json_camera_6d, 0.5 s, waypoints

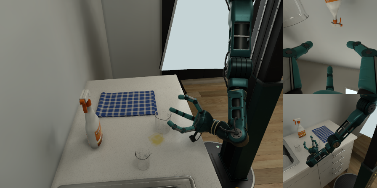R 134 65 797, -92 -39 1, 1 -6 -100, 104, tips 0 -61 152, 52 30 153, -52 30 153. Camera 688, -5 -83 -56
{"arm": {"position": [0.134, 0.065, 0.797], "rotation": [-0.393, 0.918, -0.057, 0.009, -0.058, -0.998], "gripper": 0.104, "thumb": [0.000, -0.061, 0.152], "index": [0.052, 0.030, 0.153], "middle": [-0.052, 0.030, 0.153]}}

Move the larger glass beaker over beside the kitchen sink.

{"arm": {"position": [0.130, 0.064, 0.805], "rotation": [-0.250, 0.955, 0.157, 0.130, 0.194, -0.972], "gripper": 0.104, "thumb": [0.000, -0.061, 0.153], "index": [0.053, 0.030, 0.153], "middle": [-0.053, 0.030, 0.153]}}
